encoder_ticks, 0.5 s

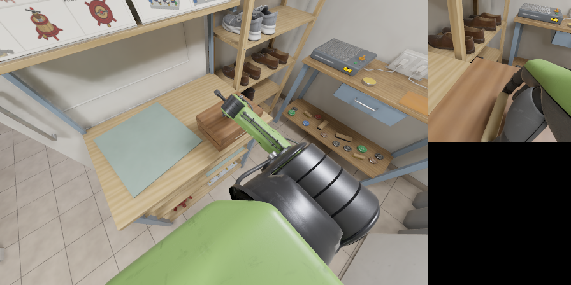R joints 3 39 118 -97 102, 479 -419 999, 45 1 -89, 6 -100 2, 52, tips 14 1 124, 15 89 125, 6 45 62, -11 43 56. Torso joints 789. Base. Camera 106 -41 1530, 43 -31 -85, -59 -81 0
2077,2497,3390,949,3209,52,14,1,124,15,89,125,6,45,62,-11,43,56,789,0,0,2048

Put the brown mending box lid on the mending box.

2066,2493,3378,970,3218,37,16,26,123,17,65,123,6,45,62,-11,43,56,789,0,0,2048
